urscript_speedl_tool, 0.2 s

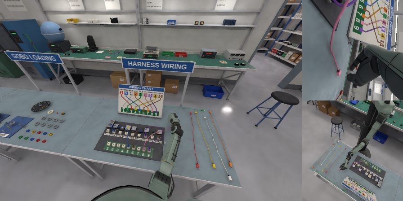R 243 801 644, 63 53 57, -64 -7 77, 5, tips 19 39 148, 21 73 150, 8 53 89, -14 49 80. Base. Head -33 41. Camera 1662, 0 66 75, 100 0 0

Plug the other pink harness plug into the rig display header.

speedl(in_tool([0.009, 0.000, 0.026, 0.00, 0.00, 0.00]), a=5)
rq_move(243)
set_thumb([-0.002, -0.011, 0.003])
set_index([-0.005, 0.010, 0.000])
set_middle([0.000, 0.000, 0.000])
set_ring([0.000, 0.000, 0.000])
set_base([0.000, 0.000, 0.00])
set_head([0.00, 0.00])
